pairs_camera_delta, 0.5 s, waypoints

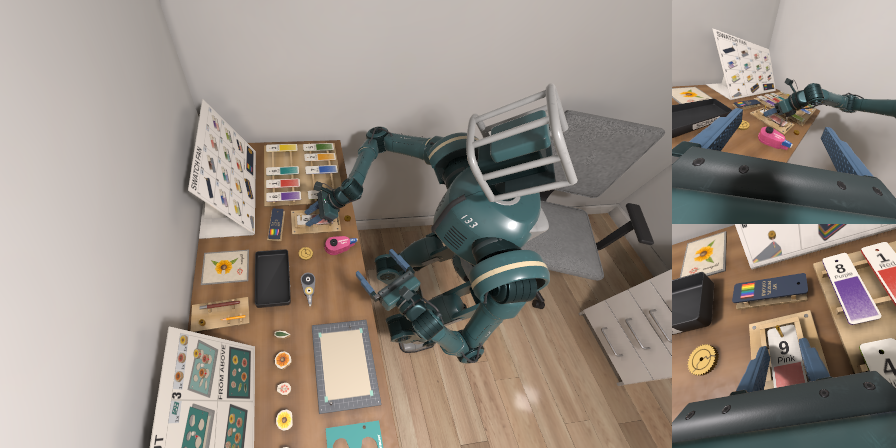R -99 -24 1182, -73 45 52, -12 -83 54, 42. L 116 116 918, -56 -67 48, 82 -49 29, 110. Base. Camera 1004, 7 -55 -83

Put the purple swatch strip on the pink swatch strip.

R: position x=+1 y=-5 z=-7 rotation rx=+0.2 ry=+0.1 rz=+0.0 grip=+8 | L: position x=+0 y=+0 z=+0 | base forward=+0 left=+0 turn_left=+0.0
